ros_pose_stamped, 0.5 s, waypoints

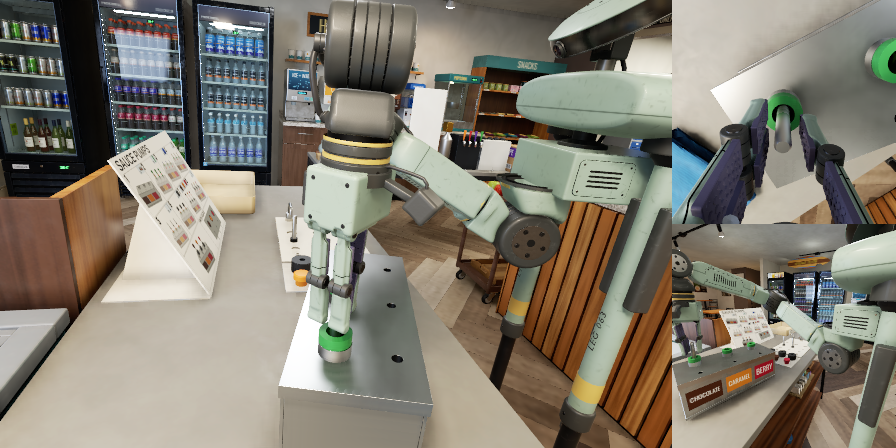R 590 345 188, 2 -1 -100, -52 -85 0, 26. Base. Camera 607 688 397, -2 -94 -34, -100 -1 8
pose: {position: {x: 0.5896, y: 0.3453, z: 0.1879}, orientation: {x: 0.963, y: -0.269, z: 0.011, w: 0.004}}
gripper: {position: 0.0256}
base: {forward: 0.0000, left: 0.0000, turn_left: 0.000}

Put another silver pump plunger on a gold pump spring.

pose: {position: {x: 0.5920, y: 0.3053, z: 0.2421}, orientation: {x: 0.963, y: -0.269, z: 0.011, w: 0.003}}
base: {forward: -0.0002, left: -0.0003, turn_left: 0.000}
